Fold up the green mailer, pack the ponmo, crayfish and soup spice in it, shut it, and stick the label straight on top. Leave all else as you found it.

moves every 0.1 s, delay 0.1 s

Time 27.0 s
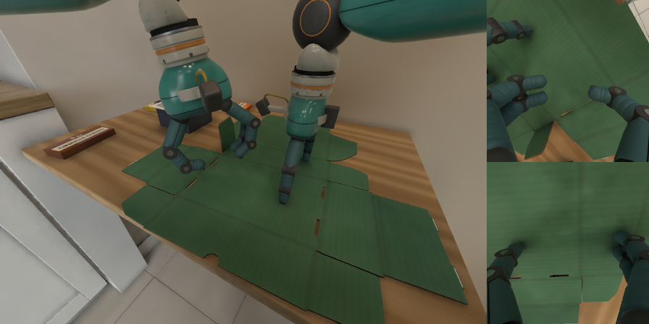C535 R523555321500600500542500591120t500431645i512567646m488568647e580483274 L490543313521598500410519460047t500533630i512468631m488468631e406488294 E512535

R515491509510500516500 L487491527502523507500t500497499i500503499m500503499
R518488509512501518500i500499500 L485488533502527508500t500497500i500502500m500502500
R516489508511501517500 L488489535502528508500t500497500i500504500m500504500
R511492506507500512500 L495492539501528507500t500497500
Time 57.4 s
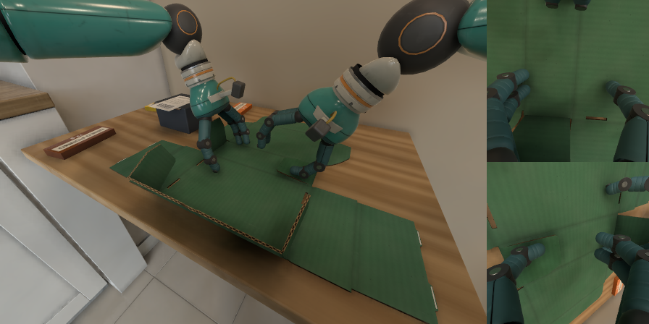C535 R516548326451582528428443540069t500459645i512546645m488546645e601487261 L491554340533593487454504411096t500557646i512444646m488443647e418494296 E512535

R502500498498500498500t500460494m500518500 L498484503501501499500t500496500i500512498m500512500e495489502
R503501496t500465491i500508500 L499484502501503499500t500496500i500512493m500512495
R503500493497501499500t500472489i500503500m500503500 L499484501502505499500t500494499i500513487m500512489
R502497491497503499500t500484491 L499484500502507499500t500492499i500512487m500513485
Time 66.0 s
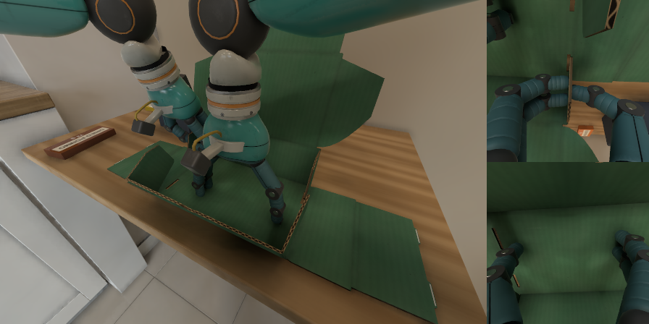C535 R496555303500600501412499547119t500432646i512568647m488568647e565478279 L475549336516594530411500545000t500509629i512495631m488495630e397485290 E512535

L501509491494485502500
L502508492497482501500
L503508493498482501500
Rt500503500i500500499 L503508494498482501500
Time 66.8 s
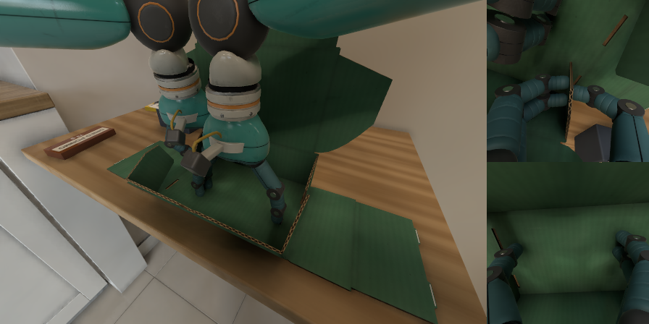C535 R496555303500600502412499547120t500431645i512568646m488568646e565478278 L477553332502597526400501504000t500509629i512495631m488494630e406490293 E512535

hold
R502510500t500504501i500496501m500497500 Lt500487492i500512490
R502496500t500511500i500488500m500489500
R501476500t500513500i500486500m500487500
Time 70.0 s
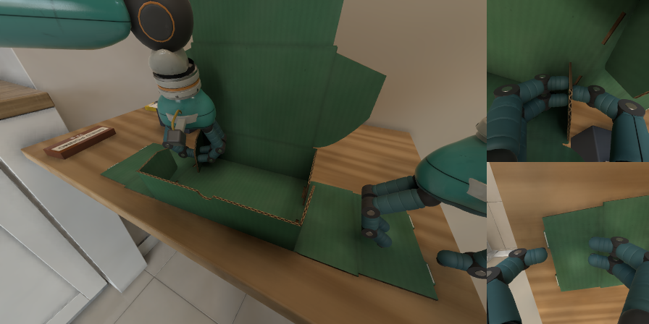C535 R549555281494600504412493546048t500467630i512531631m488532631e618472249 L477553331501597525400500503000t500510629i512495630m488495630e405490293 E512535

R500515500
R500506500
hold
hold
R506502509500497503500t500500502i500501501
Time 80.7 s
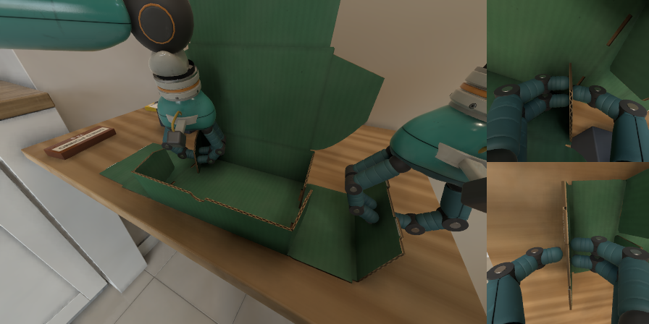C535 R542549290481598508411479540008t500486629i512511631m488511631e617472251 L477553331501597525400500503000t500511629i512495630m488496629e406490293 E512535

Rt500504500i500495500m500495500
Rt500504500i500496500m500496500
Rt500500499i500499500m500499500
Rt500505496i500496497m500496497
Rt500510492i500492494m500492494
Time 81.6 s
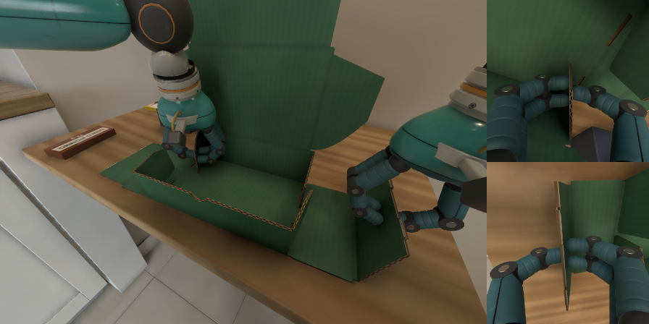C535 R542549290481598509411479540000t500490628i512506630m488506630e617472251 L477553331501597525400500503000t500511629i512495630m488496629e406490293 E512535

hold
R500499500499500499500
R494489503497500494500
R487479507495500488500
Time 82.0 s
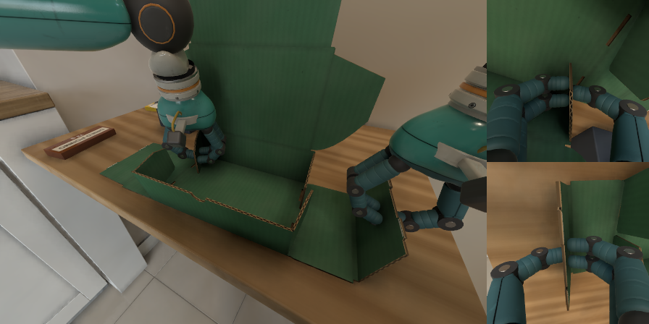C535 R541549290482598508410481540000t500491628i512506630m488506630e614470253 L477553331501597525400500503000t500511628i512495630m488496629e405491293 E512535

R481475509494500485500
R478477510493500485500
R476479511493500486500
R474482512494500487500
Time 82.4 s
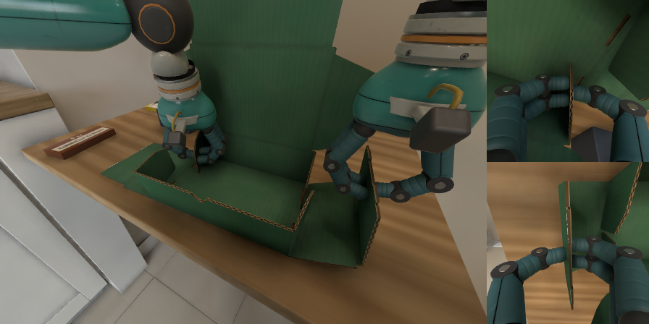C535 R534539293504600498409505541000t500491629i512506631m488506631e597464268 L477553331501597525400500503000t500511628i512495630m488496629e406490293 E512535

R473486513495500488500
R477491511496500491500
R495500503502499505500
R515509494508499519500e551506475
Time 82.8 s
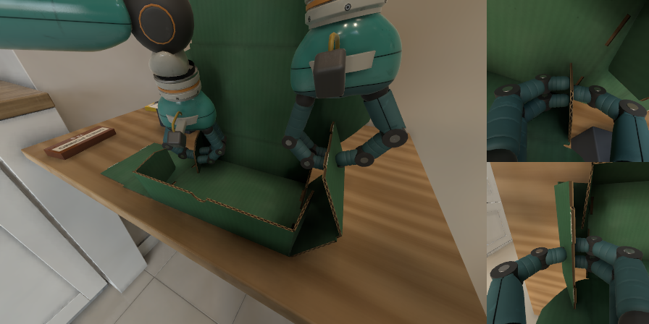C535 R526533297520598491411522540000t500490629i512507631m488506631e583462275 L477553331501597525400500503000t500511628i512495630m488496629e406491293 E512535

R526516489512500527500e573513457
R526518489513500528500t500512493i500487491m500487491e571518448
R516513493508500518500e544513462
R504505499503500507500
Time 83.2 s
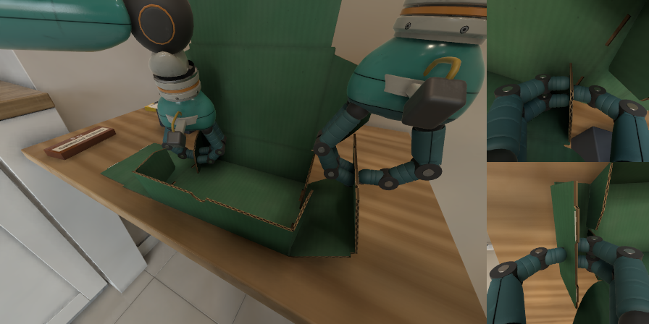C535 R534538294487599506410486541000t500490628i512507631m488507631e608466260 L477553331501597525400500503000t500511628i512495630m488496629e405490293 E512535

hold
hold
hold
Rt500496504i500508505m500508505
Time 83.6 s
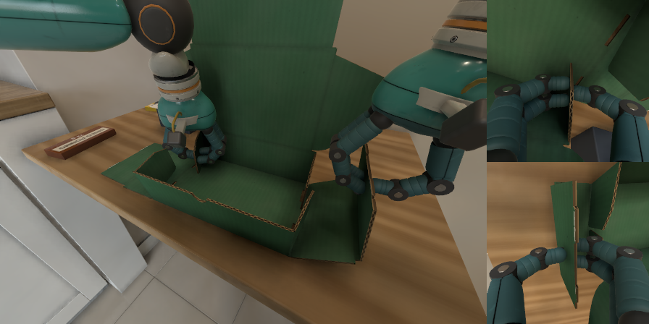C535 R535539293482598508411480540000t500490628i512507631m488507631e612467256 L477553331501597525400500503000t500511628i512495630m488496629e406491293 E512535

Rt500477511i500510503m500510503
Rt500478510i500514506m500514506
Rt500479507i500515506m500515506
Rt500483502i500515505m500515505
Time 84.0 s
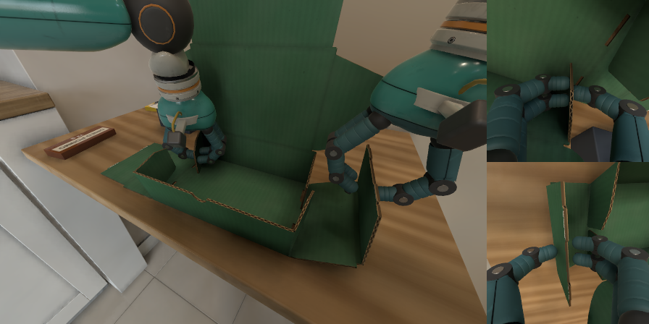C535 R535539293481598508411480540025t500474637i512515635m488515635e612468256 L477553331501597525400500503000t500511628i512495630m488496629e406490293 E512535

Rt500498501i500516504m500516504
Rt500509500i500516503m500516503
Rt500514500i500516502m500516502
Rt500508502i500517501m500517501
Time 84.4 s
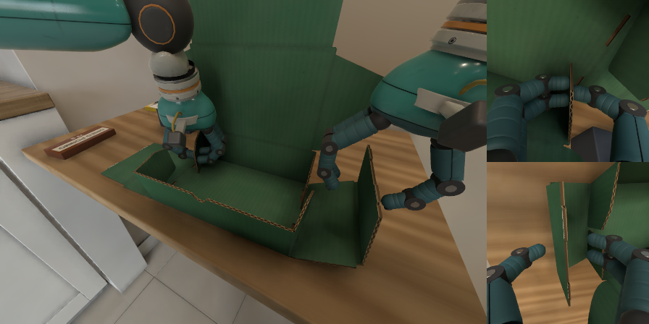C535 R535539293481598509411479540052t500465640i512534641m488534641e612468256 L477553331501597525400500503000t500511628i512495630m488496629e406491293 E512535

Rt500499505i500514501m500514501
Rt500496505i500511501m500511501
Ri500508501m500508501
R501500499501500502500i500507501m500507501
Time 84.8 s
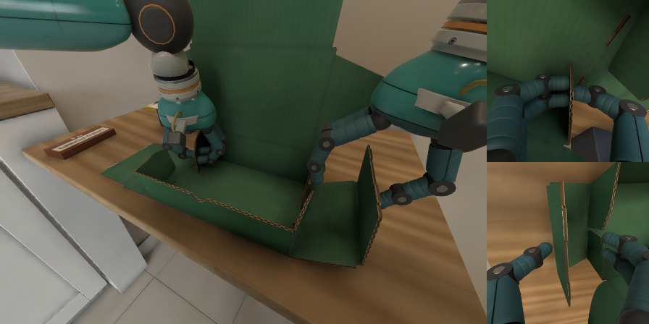C535 R535539293481598509411479540066t500470645i512553643m488553643e612468256 L477553331501597525400500503000t500511628i512495630m488496629e406491293 E512535

R503500493504500510500i500507500m500507500
R505501487508500518500i500507500m500507500
R507501484510500521500i500506500m500506500
R507504485510500521500i500505501m500505501
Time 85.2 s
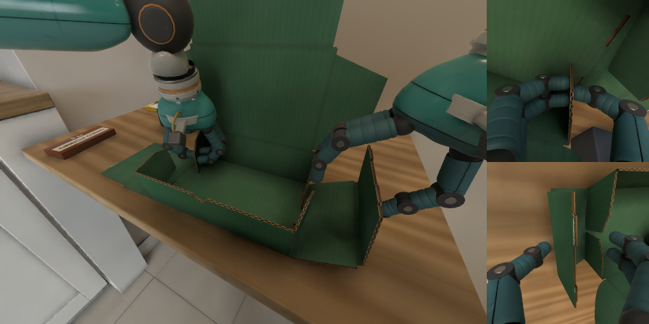C535 R536539289464592516416460538075t500469646i512561644m488561644e623470241 L477553331501597525400500503000t500511628i512495630m488496629e406491293 E512535

R505516490509500521500i500505501m500505501
R501527496508500518500i500505500m500505500
R492526503505500511500i500506500m500506500
R483516508503500505500i500506499m500506499
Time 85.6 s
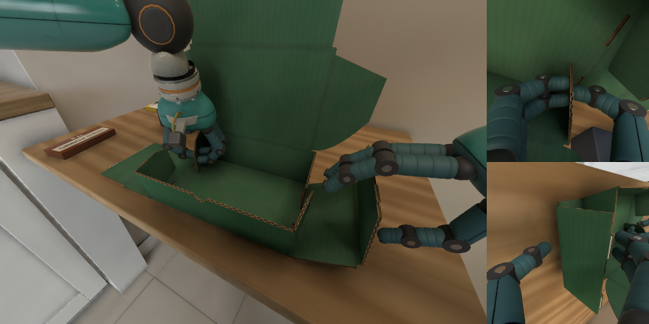C535 R537545286442577526430436532081t500469646i512567645m488567645e629476229 L477553331501597525400500503000t500511628i512495630m488496629e405491293 E512535

R482498509502500504500i500506499m500506499
R485482508503501507500i500506499m500506499
R484477508505500512500t500501500i500506499m500506499
R482481509507500515500t500505498i500506499m500506499
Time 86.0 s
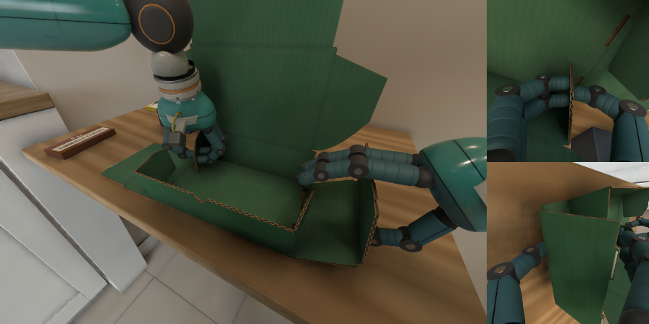C535 R529543289433568531438427528090t500469646i512576643m488576643e627481231 L477553331501597525400500503000t500511628i512495630m488496629e406490293 E512535

R480489509508500516500t500507497i500506498m500506498e498509501
R482495508507500515500t500507497i500506498m500506498e496510504
R489498506504500510500t500508497i500506498m500506498
Rt500508497i500505498m500505498
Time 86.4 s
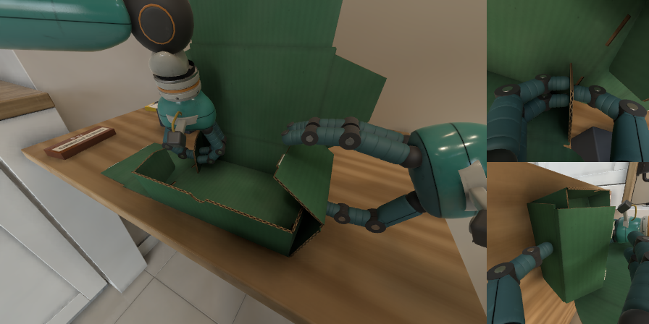C535 R521538293420548536456412520094t500473643i512583641m488583641e626485232 L477553331501597525400500503000t500511628i512495630m488496629e405490293 E512535

Rt500508496i500505497m500505497
Rt500508496i500504498m500505498
hold
Rt500504498i500502499
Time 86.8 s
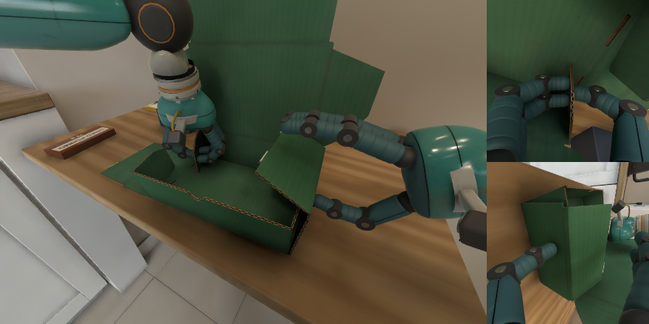C535 R521538293420547537457412520094t500478640i512589639m488589639e626485232 L477553331501597525400500503000t500511629i512495629m488496629e405490293 E512535

Rt500498502i500489506m500490506
Rt500496503i500488506m500492504
Rt500496503i500483508m500487507
Rt500498502i500482507m500482508
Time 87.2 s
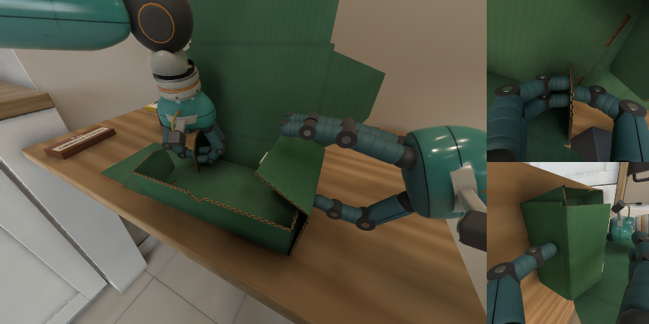C535 R521538293420547537457412520091t500476642i512583642m488585642e626485232 L477553331501597525400500503000t500511628i512495630m488496629e405490293 E512535

Rt500501500i500482506m500482507
R499501501t500504499i500482505m500482506 Lt500487493m500510494
Rt500506497i500482504m500482505
Rt500507497i500481503m500481504
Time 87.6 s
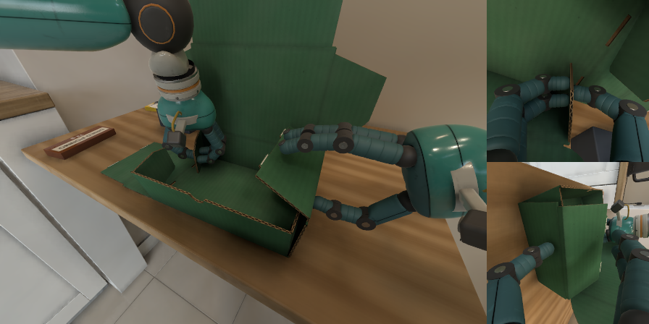C535 R521538293420547537457412520073t500474643i512562650m488565650e626485232 L477553331501597525400500503000t500511628i512495630m488496629e405490293 E512535

Ri500481502m500481503
Rt500502500i500481500m500484501
Rt500496504i500486499m500488500
Rt500492505i500489498m500491499
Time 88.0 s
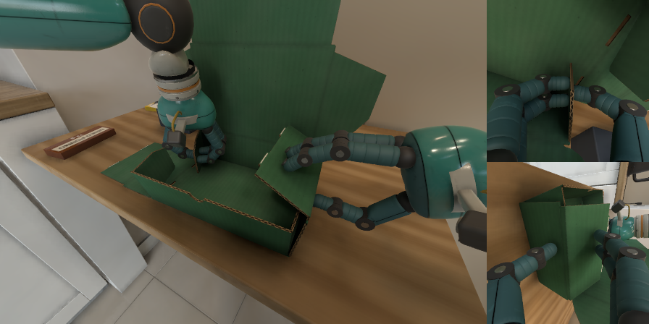C535 R521538293420547537458412520048t500477641i512539653m488544654e626485232 L477553331501597525400500503000t500511628i512495630m488496629e405490293 E512535

Rt500493505i500490498m500493499
R499501501500500499500t500491504i500492497m500493498
R499500500499500498500t500490503i500491497m500494498 L501504500
R499500500498500497500i500490497m500494498 L501503500
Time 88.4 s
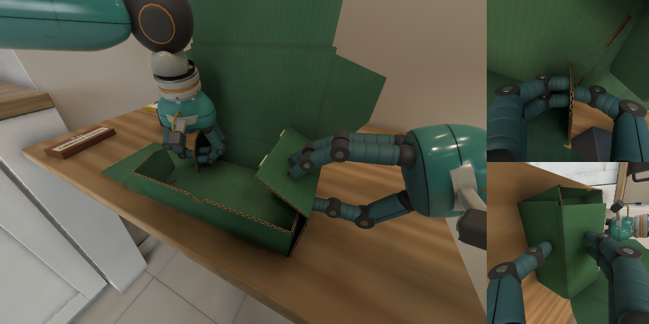C535 R521538293420547537457412519045t500469647i512528651m488533653e626485232 L477553331501597525400500503000t500511628i512495630m488496629e405490293 E512535

R499500501498500496500t500497500i500489497m500494498 L501502501
R499499501497500494500t500504496i500490496m500494497 L501501501
R498501501495500489500t500506496m500494497 L501501501
R497502502493500484500t500509496i500497497m500495497
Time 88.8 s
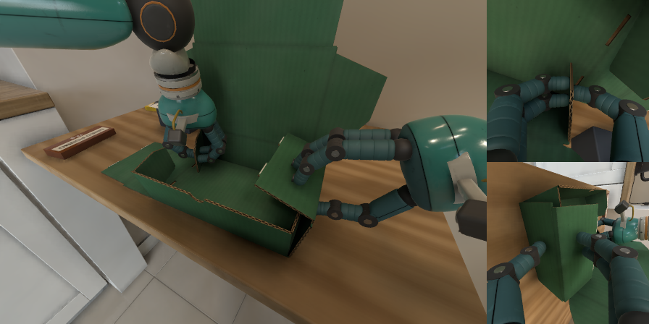C535 R520537293423553535452415522042t500462647i512518647m488526650e625485233 L477553331501597524400500503000t500511629i512495630m488496629e406490293 E512535

R496503503491500481500
R496504503491500481500
R496505503491500480500
R496508503490500480500t500500503i500505503m500499500
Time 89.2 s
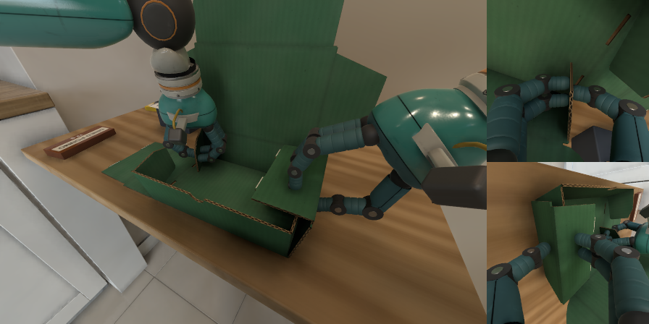C535 R519539294440575528432434531032t500470644i512517645m488521647e620482243 L477553331501597524400500503000t500510629i512495630m488496629e406490293 E512535

R495510503490500480500t500499503i500502503
R494510503490500479500t500499501i500499502m500497499
R493510503491500479500i500497502m500496499
R493509503491500480500i500496500m500495498e460488532
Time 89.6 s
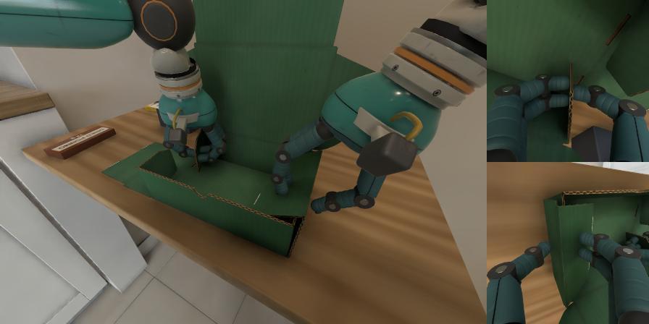C535 R517542295469594514414466539034t500470646i512521648m488520647e603477263 L477553331501597524400500503000t500510629i512495630m488496629e406490293 E512535

R494510502492501482500i500495499
R496511501496501486500i500496497m500499499
R501513499502501493500i500499497m500502501
R505513498506501498500
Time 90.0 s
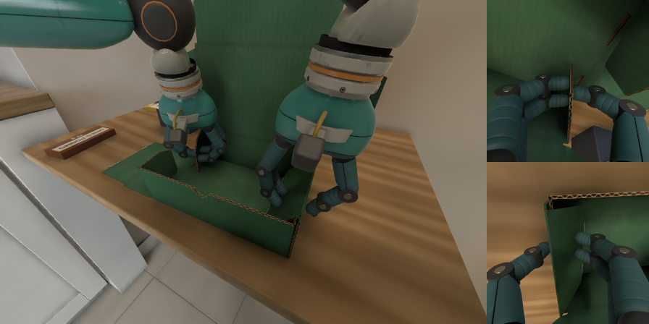C535 R515547295492599507410490541030t500470645i512517646m488517645e591475270 L477553331501597524400500503000t500510629i512495630m488496629e406490293 E512535

R506511497506500498500i500505502m500504502
R506510497505500496500i500505503m500504502
R505510497504500496500
R505509497503501496500i500498502m500499501 L500502500
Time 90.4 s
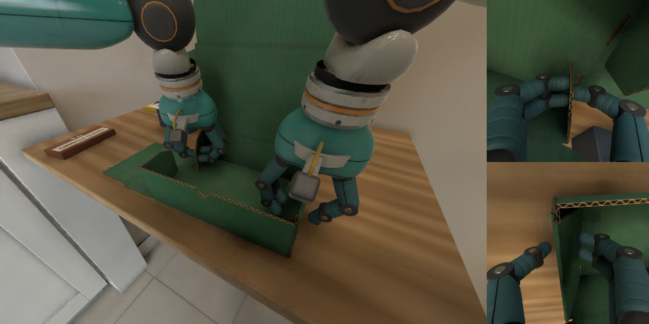C535 R517550295495599515409489541036t500470645i512523647m488522647e591476270 L477553331501597524400500503000t500510629i512495630m488496629e406490293 E512535

Ri500492500m500494499
Ri500486497m500489497
R502503499 Lm500511493
hold
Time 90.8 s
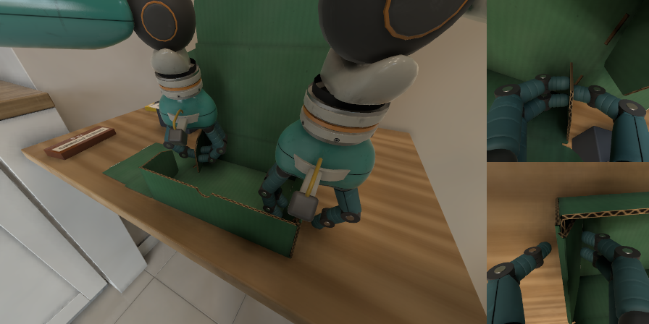C535 R518552295499598518410491542035t500470645i512522648m488521647e591477270 L477553331501597524400500503000t500510629i512495630m488495629e406490293 E512535

hold
hold
Rt500513501i500501499m500501500
Rt500512501i500491499m500491500
